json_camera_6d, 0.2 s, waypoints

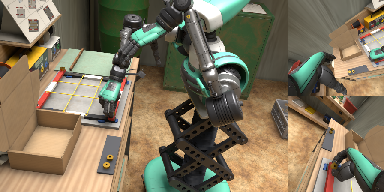R -136 70 1293, -10 82 56, -36 49 -79, 15, tips 13 31 124, 24 62 126, 6 61 124, -10 41 58, -21 40 53. L -12 -105 945, -9 83 55, 98 -2 20, 96, tips 15 12 123, 21 -106 124, 4 -106 125, -13 -107 122, -28 -104 102. Base. Camera 1701, 9 -83 -55
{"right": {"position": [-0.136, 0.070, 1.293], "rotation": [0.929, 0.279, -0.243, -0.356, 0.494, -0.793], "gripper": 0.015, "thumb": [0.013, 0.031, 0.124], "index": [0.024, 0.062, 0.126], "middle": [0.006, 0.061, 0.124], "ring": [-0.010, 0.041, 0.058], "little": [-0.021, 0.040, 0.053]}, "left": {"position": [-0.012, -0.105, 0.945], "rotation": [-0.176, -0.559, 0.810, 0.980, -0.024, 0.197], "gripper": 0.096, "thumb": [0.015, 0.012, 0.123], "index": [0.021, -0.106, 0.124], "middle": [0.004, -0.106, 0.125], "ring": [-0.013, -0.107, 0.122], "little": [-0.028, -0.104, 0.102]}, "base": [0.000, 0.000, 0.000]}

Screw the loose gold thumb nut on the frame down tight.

{"right": {"position": [-0.135, 0.071, 1.291], "rotation": [0.696, 0.459, -0.552, -0.711, 0.334, -0.619], "gripper": 0.001, "thumb": [0.018, 0.041, 0.122], "index": [0.022, 0.055, 0.124], "middle": [0.006, 0.057, 0.123], "ring": [-0.010, 0.041, 0.057], "little": [-0.021, 0.040, 0.052]}, "left": {"position": [-0.012, -0.105, 0.945], "rotation": [-0.176, -0.559, 0.810, 0.980, -0.023, 0.197], "gripper": 0.096, "thumb": [0.015, 0.012, 0.123], "index": [0.021, -0.106, 0.124], "middle": [0.004, -0.106, 0.125], "ring": [-0.013, -0.107, 0.122], "little": [-0.028, -0.104, 0.102]}, "base": [0.000, 0.000, 0.000]}
